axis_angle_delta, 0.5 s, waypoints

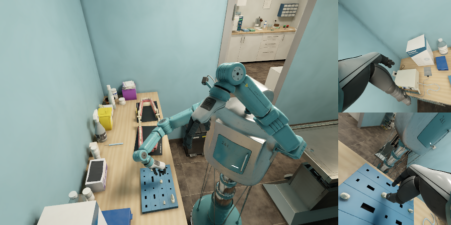R 396 -310 102, 0 0 -100, -72 69 0, 14, tips 15 26 125, 15 67 126, 6 44 74. L 485 -5 693, 8 0 -100, -100 0 -8, 96, tips 15 12 123, 21 -106 124, 4 -106 125. Base. Camera 873 234 1108, -59 -56 -58, -69 73 -1

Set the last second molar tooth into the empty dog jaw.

right position: 0.3 1.3 -0.8; rotation: 0.00 0.01 1.00 7.0; gripper: 1.5; thumb: 0.0 0.0 0.0; index: 0.0 -0.1 0.0; middle: 0.0 0.0 0.0
left position: 0.0 0.0 0.0
base: 0.0 0.0 0.0
